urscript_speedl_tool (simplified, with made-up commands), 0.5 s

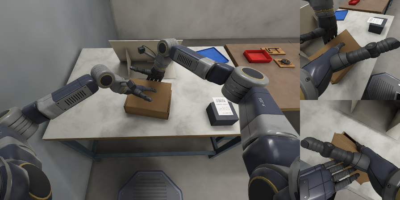R -12 527 421, -29 67 -69, -10 69 72, 96, tips 123 3 32, 27 147 93, 4 153 102, -17 145 97, -40 127 80. L -35 523 333, 24 90 -36, -59 -16 -79, 96, tips 122 -2 32, 27 -143 97, 4 -153 102, -19 -148 94, -40 -123 85. Base. Head 0 55. Camera 1460, 0 82 57, 100 0 0

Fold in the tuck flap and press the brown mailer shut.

right: speedl(in_tool([0.003, -0.005, -0.001, 0.08, 0.00, 0.03]), a=5)
right: rq_move(0)
right: set_thumb([0.000, 0.000, 0.000])
right: set_index([0.001, -0.005, 0.008])
right: set_middle([0.002, 0.001, 0.000])
right: set_ring([-0.003, -0.005, 0.005])
right: set_little([-0.004, 0.004, -0.003])
left: speedl(in_tool([0.000, 0.000, 0.000, 0.00, 0.00, 0.00]), a=5)
left: rq_move(1)
left: set_thumb([0.000, 0.000, 0.000])
left: set_index([0.000, 0.000, 0.000])
left: set_middle([0.000, 0.000, 0.000])
left: set_ring([0.011, -0.005, -0.008])
left: set_little([0.000, 0.000, 0.000])
set_base([0.000, 0.000, 0.000])
set_head([0.00, 0.00])
